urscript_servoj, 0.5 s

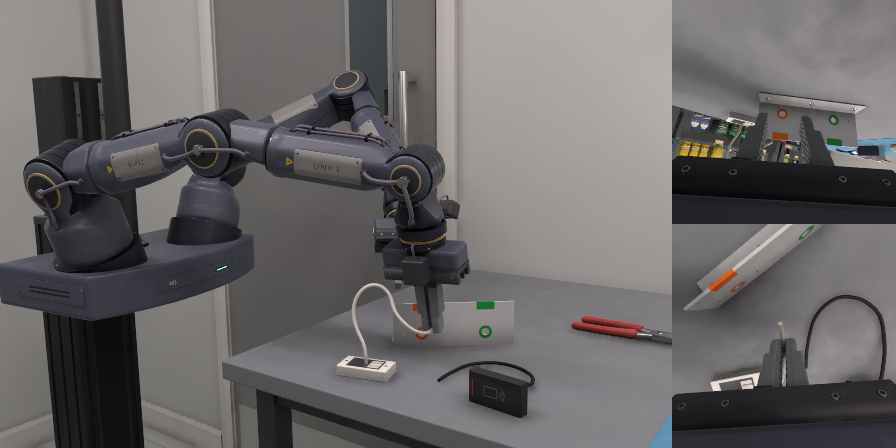R joints -7 82 -11 18 2 79 95, 709 -103 866, 3 20 -98, 100 -1 3, 4. L joints 24 56 34 92 -20 17 -51, 597 69 879, 38 -60 -71, 83 55 -2, 34. Torso joints 520. Camera 1070 -971 1158, -51 85 -15, 86 51 -3
servoj([-0.1170, 1.4281, -0.1918, 0.3155, 0.0359, 1.3820, 1.6536]) # right
rq_move(245) # right
servoj([0.4200, 0.9724, 0.5901, 1.6088, -0.3428, 0.2978, -0.8917]) # left
rq_move(176) # left
set_torso([0.520])

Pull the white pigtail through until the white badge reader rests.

servoj([-0.1548, 1.5131, -0.2149, 0.2822, -0.0241, 1.4085, 1.4252]) # right
rq_move(255) # right
servoj([0.4311, 1.1436, 0.6178, 1.4988, -0.3894, 0.2736, -0.9932]) # left
